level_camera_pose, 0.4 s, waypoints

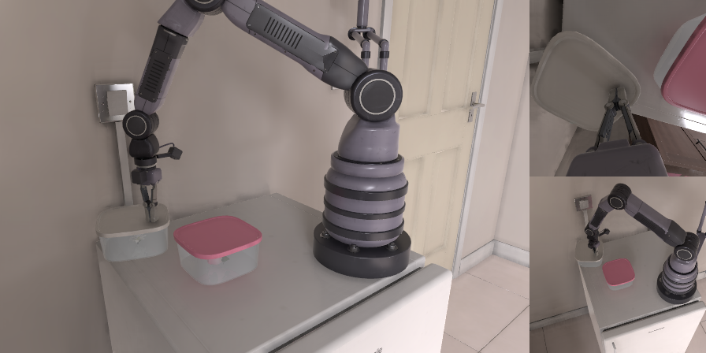R -248 331 778, 1 100 1, 95 0 -31, 0. Camera 1268, 0 30 95, 100 1 0
R438583444501600501595500469000

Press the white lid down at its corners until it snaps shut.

R438581444
